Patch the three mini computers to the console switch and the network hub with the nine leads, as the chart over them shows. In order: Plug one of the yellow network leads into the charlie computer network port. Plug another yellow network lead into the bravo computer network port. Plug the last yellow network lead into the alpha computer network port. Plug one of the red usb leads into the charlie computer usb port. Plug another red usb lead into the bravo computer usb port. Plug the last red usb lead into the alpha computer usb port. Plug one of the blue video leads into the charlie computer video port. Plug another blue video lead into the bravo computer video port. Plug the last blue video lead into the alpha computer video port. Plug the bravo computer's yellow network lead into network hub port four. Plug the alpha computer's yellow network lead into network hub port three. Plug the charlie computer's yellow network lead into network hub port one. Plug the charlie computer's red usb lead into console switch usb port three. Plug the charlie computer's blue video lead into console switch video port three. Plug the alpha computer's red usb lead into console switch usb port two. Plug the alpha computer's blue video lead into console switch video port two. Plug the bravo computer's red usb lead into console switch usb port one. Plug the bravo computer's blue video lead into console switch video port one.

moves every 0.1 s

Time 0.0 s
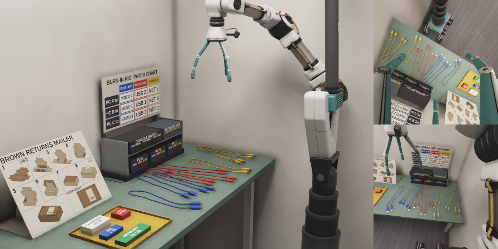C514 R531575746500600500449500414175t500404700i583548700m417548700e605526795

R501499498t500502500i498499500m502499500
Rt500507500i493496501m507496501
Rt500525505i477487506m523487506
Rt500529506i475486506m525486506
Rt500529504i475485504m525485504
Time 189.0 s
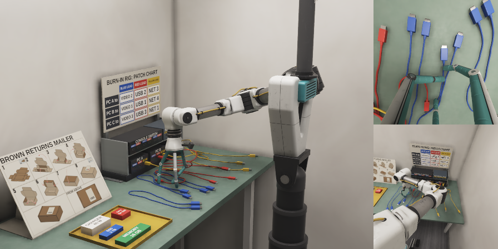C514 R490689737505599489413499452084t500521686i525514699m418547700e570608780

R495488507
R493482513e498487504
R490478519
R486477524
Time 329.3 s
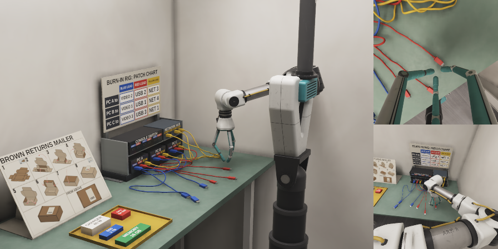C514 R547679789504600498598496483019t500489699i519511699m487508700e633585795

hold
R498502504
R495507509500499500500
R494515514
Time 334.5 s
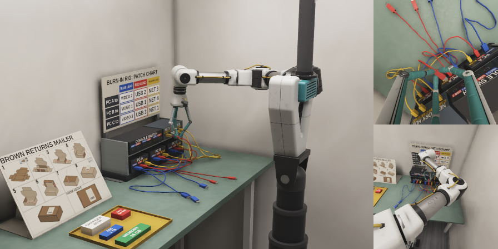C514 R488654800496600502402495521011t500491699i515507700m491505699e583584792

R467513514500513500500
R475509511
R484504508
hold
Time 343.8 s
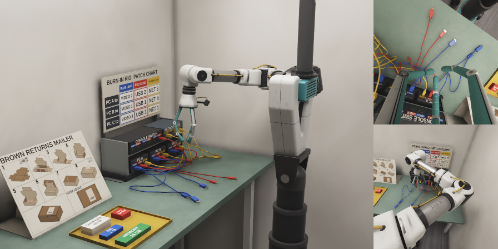C514 R501649765495599490451489413020t500489700i521512699m487507700e593584794

R518517456502448500500e495506498
R518519456501448500500e493508497
R517521456502448500500
R516523457502448500500
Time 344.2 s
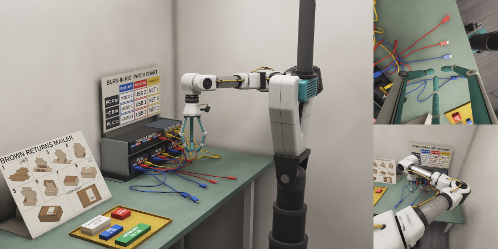C514 R507656750501600491511491401020t500489700i521512699m487507700e591586793

R516527459502448501500
R516532462501449501500
R514537466501453501500
R511540473500463501500
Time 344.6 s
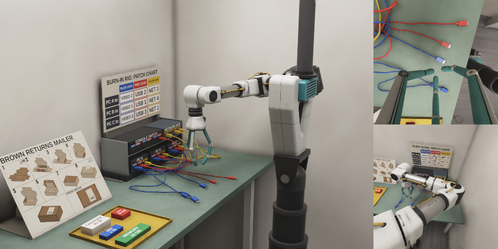C514 R512668738504600494564493424020t500489700i521512699m487507700e587592791

R508538480500474501500e498516496
R505530489500486501500
R503520494
hold
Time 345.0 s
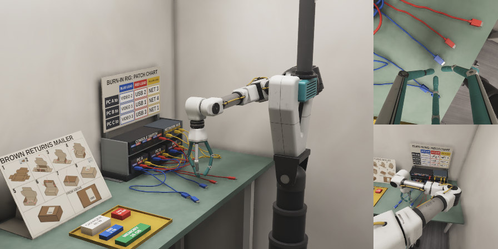C514 R514678735504600495577494436020t500489700i521512699m487507700e586597790

hold
R500500499
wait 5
R500499499
hold
hold
hold
R501501503
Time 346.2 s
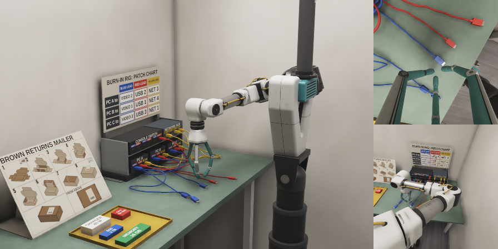C514 R514679735504600495577494436020t500489700i521512699m487507700e586597790

R502504507
R503509513
R503513516
R503518515
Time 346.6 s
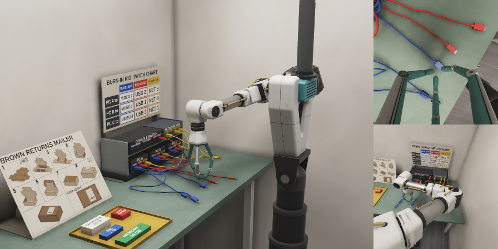C514 R514682739504600495577494436020t500489700i521512699m487507700e588598790

R503521510
R502521505
R501518502
R500513500
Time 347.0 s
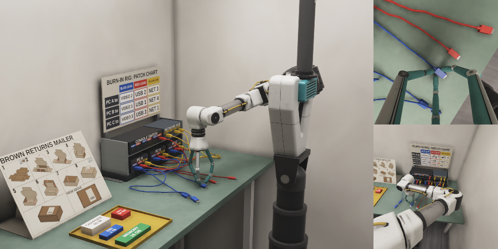C514 R515690742504600495577494436020t500489700i521512699m487507700e590601790

R500508499
hold
hold
hold
Rt500502500i490495500m507496500
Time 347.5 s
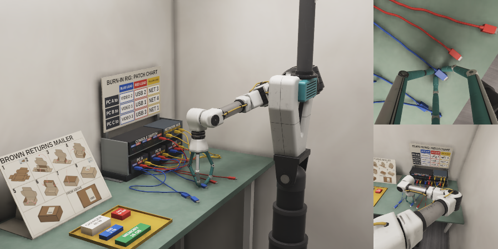C514 R515691742504600495577494436020t500489700i521512699m487507700e590602790

hold
Ri491495500m507496499
Ri485492498m511495497
R500500499t500503499i481490496m516494495
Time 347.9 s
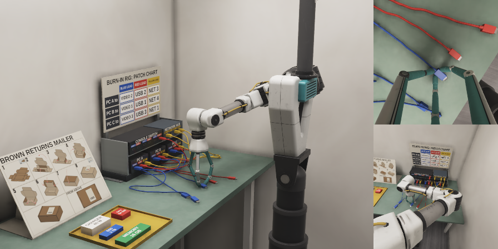C514 R515691742504600495577494436015t500490700i517509701m489504701e590602790

Rt500504499i479490494m520493493
Rt500506498i476489491m524494491
Rt500508497i475490491m527495489
Rt500509496m528497489
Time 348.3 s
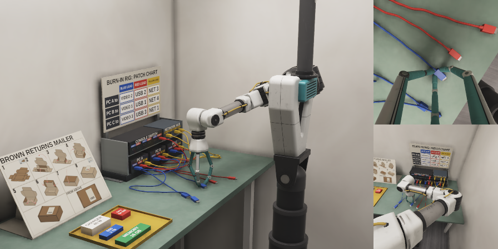C514 R515691742504600495577494436013t500490700i517509702m490503701e590602790

hold
hold
Rt500501501i491496496m507500498
Ri488495494m511499496
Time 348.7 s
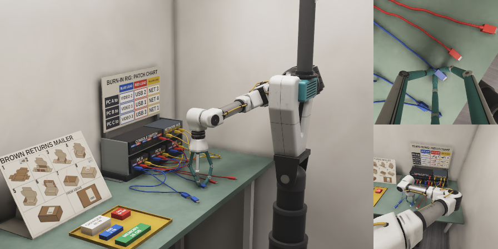C514 R515691742504600495577494436014t500490700i517509701m490504701e590602790

R500499499i485494494m514499495
R500494499t500503500i480492493m519498493
R500487500t500504499i476490491m523498491
R498475502500501500500t500505498i475491491m526498490
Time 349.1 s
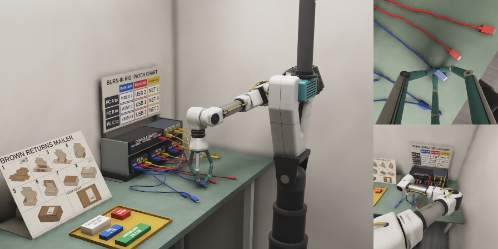C514 R515689742504600495577494436013t500490701i517509700m490504700e590601790

R496463506500505500500
R493456513501517500500
R492454518501530500500t500501499i489496498m507498499
R490458521500541500500i484494497m510497498e507481506
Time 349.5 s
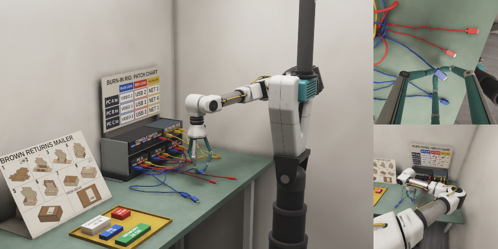C514 R512675747502600495560495420014t500491700i518509701m490504701e591596792

R489463522500546500500t500502498i479492495m514496497e507484505
R488469523500547499500t500503498i477492493m519496494e505486504
R488472524500547499500t500505498i475491491m523497492e504489503
R488474525500547499500t500506498i474492491m526499490e504490503
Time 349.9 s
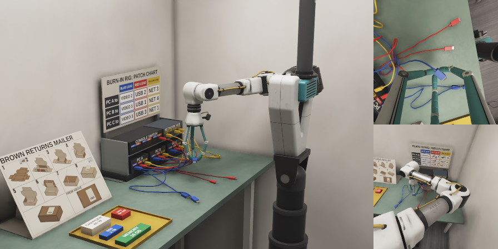C514 R508664755500600494509494401013t500490699i516508702m489502701e593590793

R487475525501547500500
R486476527501547500500
R486478527501547500500t500501501i493497497m506500498
R485480528500547500500t500502501i489496495m510501496
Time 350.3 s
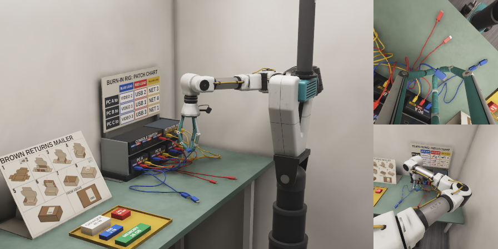C514 R503657765497600495455495411014t500490700i517508701m489503701e593588794

R484482529500546500500t500503501i486495494m514500495
R483484530500546500500t500505500i482494493m519500493e493494499
R482486530500547500500t500505499i477493492m523498492e493494499
R481490529500547500500t500505497i474492491m526497490e489495498
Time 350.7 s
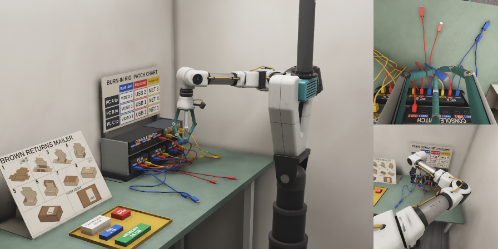C514 R497652776495600497414494449013t500492701i518509700m491505700e591586794

R479493529501547500500
R477497529501547500500
R474502528501547500500
R470508528500543500500
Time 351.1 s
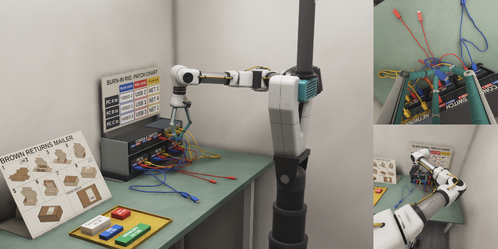C514 R488651787495600500400495502013t500492699i518509700m491505700e585586792

R466513528500536501500
R465514525500524501500
R468513520501513501500
R476508513e475500488
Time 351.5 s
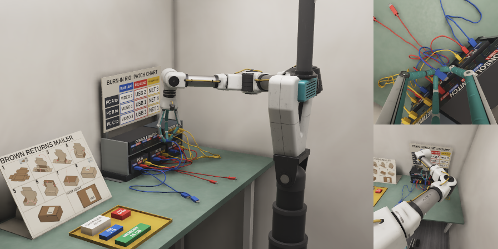C514 R477657795495600501405495529013t500492699i518509700m491505700e574588787

R484504508
R492501504
hold
hold
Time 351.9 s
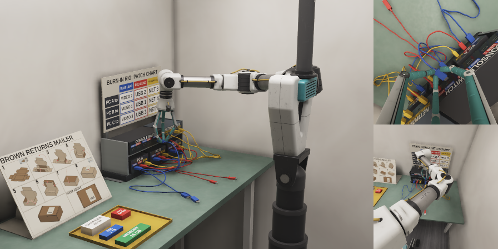C514 R473658797495600501405494530013t500492699i518509700m491505700e569587785

hold
hold
R500498500499503498500
R499498500498506497500
R498497500498507496500
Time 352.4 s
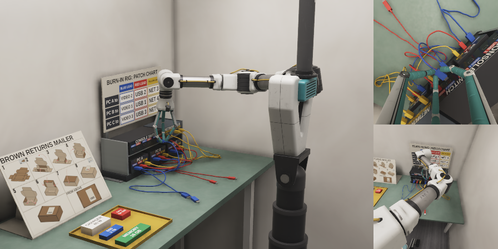C514 R473658798496600500405496532013t500492699i518509700m491505700e568587784

R499498500498507496500
hold
hold
hold
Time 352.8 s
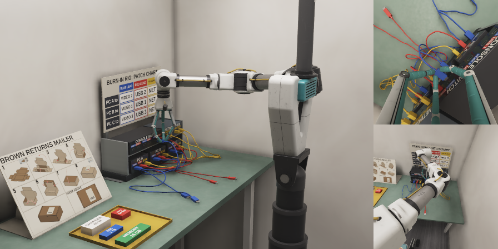C514 R473658798500600499408500538013t500492699i518509700m491505700e565587783

hold
R500498499
hold
R500499500500500499500
R499499500
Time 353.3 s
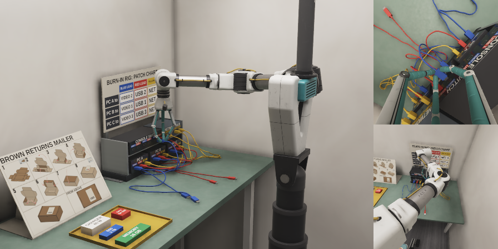C514 R473658798500600499408501538013t500492699i518509700m491505700e564587782

R498499501
R497498501
R497498501
R496498501
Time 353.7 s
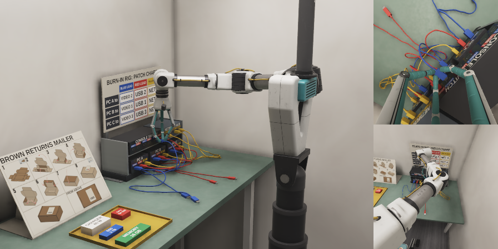C514 R472658799501600498408501538013t500492699i518509700m491505700e563586781

R497498501
R497498500
hold
hold
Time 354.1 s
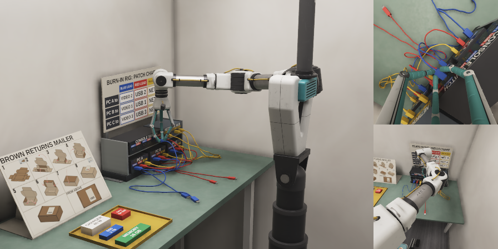C514 R471657799501600498408501538013t500491700i518508700m491504700e561586780

Rt500501500i491498499m505498500
Ri486497497m508497499
Ri480496496m511497498
Rt500516495i475496494m516497496
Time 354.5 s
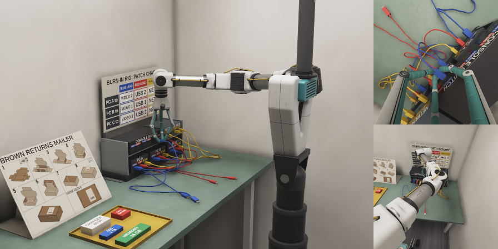C514 R471657799501600498408501538014t500489700i517507701m490503701e561586780

R500498499500501500500t500523491i473496492m520498493
Ri471497491m524498491
Ri471497491m525499491
Rm527497490
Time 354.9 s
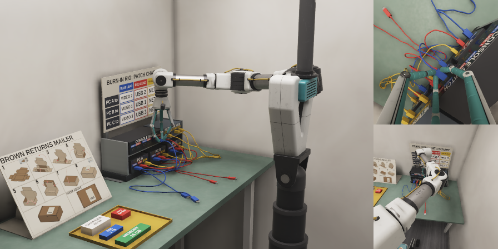C514 R471657799501600498408502539012t500494699i517511702m490506701e561586780

Ri472496491m528497490
Ri472495491
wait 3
R497500502503500505500
R495500503506500509500
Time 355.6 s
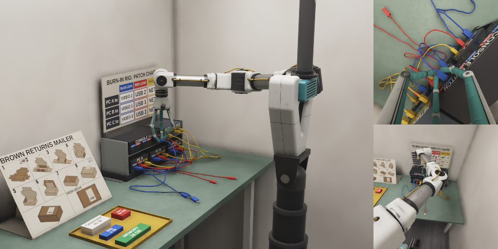C514 R471657799499600500408499539012t500495699i517511702m491506701e562586781

R493499504506500511500
R491498504505500510500
R489499504
R490500503
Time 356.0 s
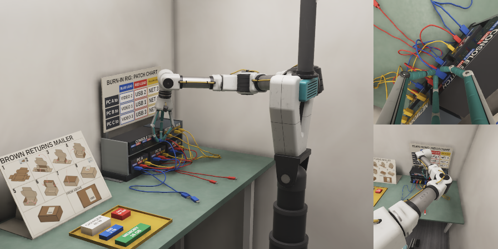C514 R470657800490599504408489538012t500493699i518509702m491505701e568588784

Ri490496496m505497497
Ri486495494m508497495
R495498502i483496494m511497494
R497498501i478497492m516498493
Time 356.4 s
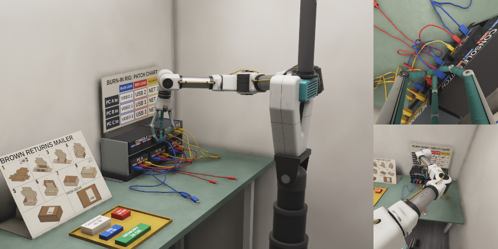C514 R469657800490599504408489538013t500492699i518507701m490503700e567588784

R499498500i474497491m520498493
R500498499i471498490m523498492
R500498499
R499498500
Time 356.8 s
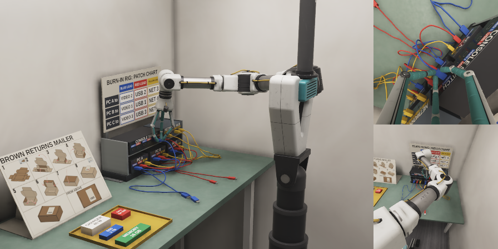C514 R470658800490599504408489538011t500495698i517510701m490505700e569589785

Ri492495498m506497499
R498498501501500501500i487491496m510495498
Ri482488494m514493497
Rt500491501i484491495m509496498
Rt500485501m506498497
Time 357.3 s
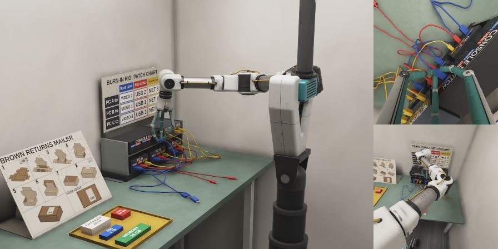C514 R470657800489599505408488538014t500490699i518507701m490503701e569589785

Rt500484501i484494496m504501497
Rt500486502i484498496m503506497
Rt500500501i485503496m501511498
Rt500504500i486507496m501514498
